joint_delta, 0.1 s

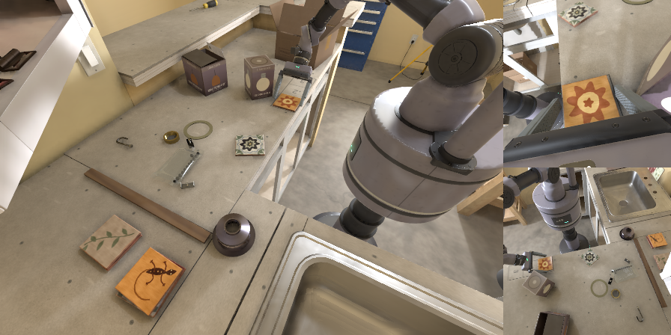R joints 37 68 74 10 81 8, 471 -169 939, 0 64 -77, 100 0 0, 110. Torso joints 272. Camera 218 650 1472, 30 -58 -76, -88 -47 0

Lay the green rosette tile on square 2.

R500496503499501500500
